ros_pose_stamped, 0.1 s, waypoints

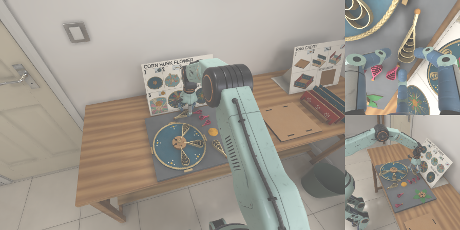R 621 -72 65, -1 -1 -100, 99 -14 -1, 47, tips 0 -31 147, 27 16 147, -27 16 146. Base. Camera 48 187 755, 62 -19 -76, -29 -96 0
pose: {position: {x: 0.6210, y: -0.0721, z: 0.0654}, orientation: {x: -0.754, y: -0.656, z: 0.006, w: 0.002}}
gripper: {position: 0.0465}
thumb: {thumb_x: 0.0000, thumb_y: -0.0311, thumb_z: 0.1467}
index: {index_x: 0.0270, index_y: 0.0160, index_z: 0.1471}
middle: {middle_x: -0.0269, middle_y: 0.0159, middle_z: 0.1464}
base: {forward: 0.0000, left: 0.0000, turn_left: 0.000}

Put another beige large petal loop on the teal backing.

pose: {position: {x: 0.6283, y: -0.0752, z: 0.0575}, orientation: {x: -0.770, y: -0.638, z: 0.003, w: -0.001}}
gripper: {position: 0.0472}
thumb: {thumb_x: 0.0000, thumb_y: -0.0312, thumb_z: 0.1466}
index: {index_x: 0.0268, index_y: 0.0159, index_z: 0.1471}
middle: {middle_x: -0.0270, middle_y: 0.0160, middle_z: 0.1463}
base: {forward: 0.0002, left: 0.0000, turn_left: 0.000}
